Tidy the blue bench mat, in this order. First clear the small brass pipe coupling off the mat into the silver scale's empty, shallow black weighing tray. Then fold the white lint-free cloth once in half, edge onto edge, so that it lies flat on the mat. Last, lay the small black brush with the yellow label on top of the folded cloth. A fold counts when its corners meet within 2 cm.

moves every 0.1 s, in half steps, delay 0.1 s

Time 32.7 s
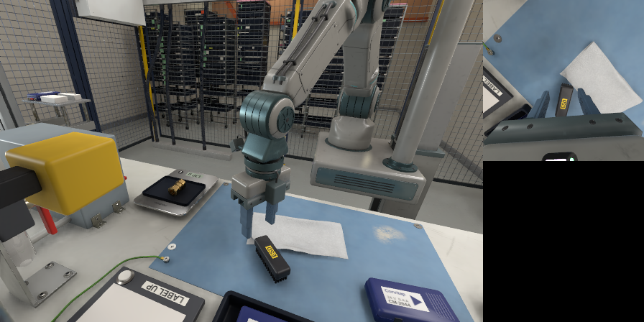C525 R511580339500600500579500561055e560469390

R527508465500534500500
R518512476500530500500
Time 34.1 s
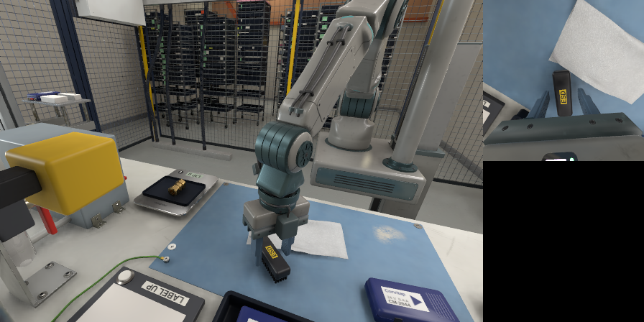C525 R516591332500600500592500540055e564476381

hold
R501498503500500500460
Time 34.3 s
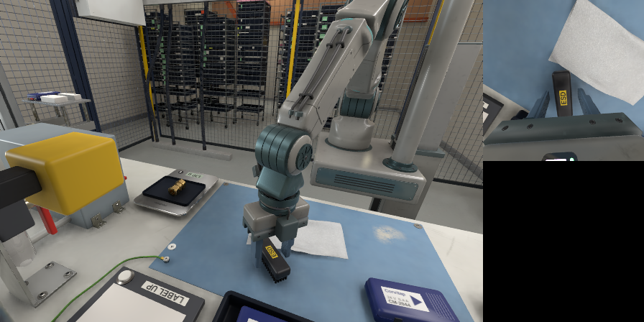C525 R516591332500600500592500540055e563477381

R500500500500500500460
R500500500500500500460
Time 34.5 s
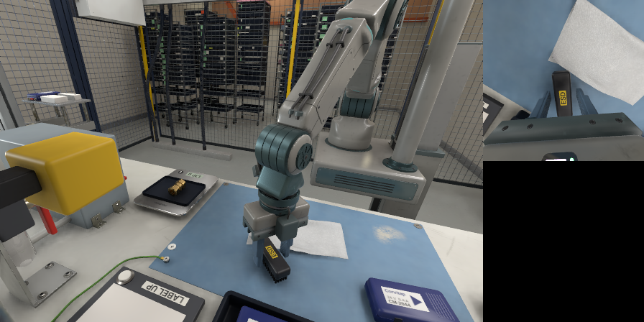C525 R516591332500600500592500540035e563477381

R500500500500500500490
R500498500499500502490
R499494497499500502490
